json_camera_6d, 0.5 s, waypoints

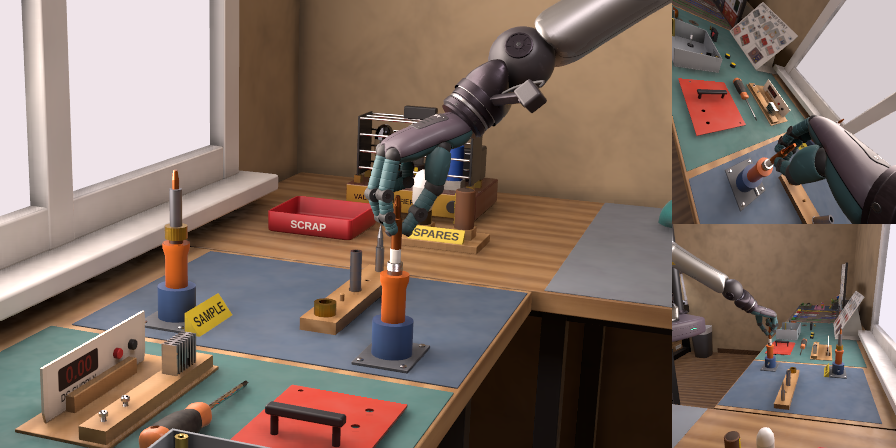R 75 0 1278, -18 97 15, -95 -13 -29, 2, tips 16 40 123, 24 60 126, 6 54 124, -10 43 56, -22 42 51. Camera 471, 2 -97 -25
{"arm": {"position": [0.075, 0.000, 1.278], "rotation": [0.268, 0.194, -0.944, -0.947, -0.128, -0.295], "gripper": 0.002, "thumb": [0.016, 0.040, 0.123], "index": [0.024, 0.060, 0.126], "middle": [0.006, 0.054, 0.124], "ring": [-0.010, 0.043, 0.056], "little": [-0.022, 0.042, 0.051]}}

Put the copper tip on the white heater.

{"arm": {"position": [0.075, -0.004, 1.277], "rotation": [0.267, 0.194, -0.944, -0.947, -0.128, -0.295], "gripper": 0.014, "thumb": [0.016, 0.031, 0.124], "index": [0.024, 0.069, 0.126], "middle": [0.006, 0.064, 0.125], "ring": [-0.010, 0.042, 0.058], "little": [-0.021, 0.041, 0.051]}}
